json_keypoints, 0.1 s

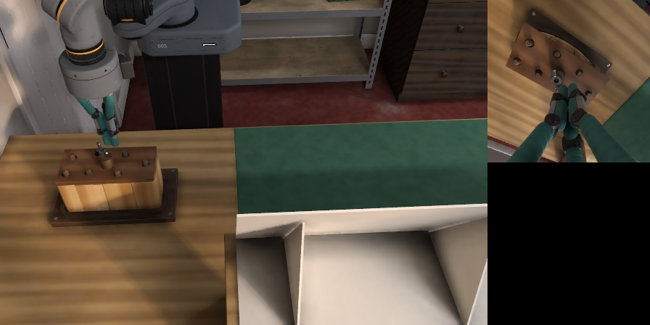R 612 -84 1041, 1 1 -100, -97 25 -1, 2. Base. Camera 1332 154 1718, -69 3 -73, 4 100 -1
{"arm": {"points": [610.4, -85.6, 1161.1, 622.3, -87.2, 1041.2, 601.0, -81.7, 1041.0]}, "base": [0.0, 0.0, 0.000]}

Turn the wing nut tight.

{"arm": {"points": [610.4, -85.5, 1151.1, 621.4, -87.0, 1031.2, 602.0, -81.9, 1031.0]}, "base": [0.0, -0.1, 0.000]}
